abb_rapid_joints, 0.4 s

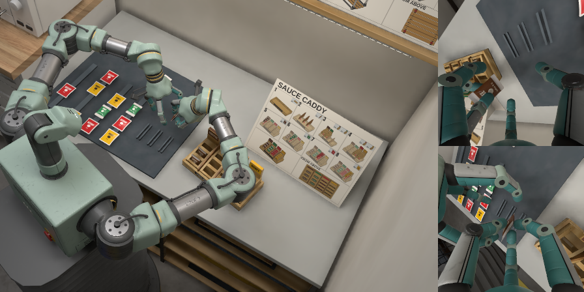R joints 83 18 -81 87 -103 78 -58, 520 74 181, -5 55 -83, 19 -81 -55, 14, tips 0 -16 147, 11 8 146, -12 8 146. L joints 91 40 -92 102 -107 85 141, 507 127 159, 3 -31 -95, -26 92 -31, 92, tips 0 54 147, 47 -27 147, -47 -27 146. Torso joints 346. Base. Camera -181 -671 1575, 43 34 -84, 71 -70 9
T_ROB_R: MoveAbsJ [83.3,18.2,-81.1,87.3,-103.5,78.3,-58.5], vmax, fine, tool0;
T_ROB_R: g_MoveTo 13.6;
T_ROB_R: Set_thumb [0.0,-16.5,147.1];
T_ROB_R: Set_index [11.2,7.5,145.9];
T_ROB_R: Set_middle [-11.8,8.2,146.0];
T_ROB_L: MoveAbsJ [91.1,40.5,-92.2,102.3,-106.9,85.0,141.1], vmax, fine, tool0;
T_ROB_L: g_MoveTo 92.2;
T_ROB_L: Set_thumb [0.0,53.8,146.6];
T_ROB_L: Set_index [46.9,-27.1,146.6];
T_ROB_L: Set_middle [-47.1,-27.0,146.3];
Set_torso [346.0];
Set_base [0.0,0.0,0.0];

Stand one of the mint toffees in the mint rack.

T_ROB_R: MoveAbsJ [90.5,17.3,-89.2,85.9,-105.4,84.0,-80.0], vmax, fine, tool0;
T_ROB_R: g_MoveTo 0.0;
T_ROB_R: Set_thumb [0.0,-11.5,145.1];
T_ROB_R: Set_index [11.4,3.7,145.1];
T_ROB_R: Set_middle [-12.7,4.2,145.3];
T_ROB_L: MoveAbsJ [90.3,46.5,-96.9,94.0,-100.1,98.8,145.7], vmax, fine, tool0;
T_ROB_L: g_MoveTo 92.4;
T_ROB_L: Set_thumb [0.0,53.9,146.6];
T_ROB_L: Set_index [47.2,-26.9,146.7];
T_ROB_L: Set_middle [-47.2,-26.9,146.2];
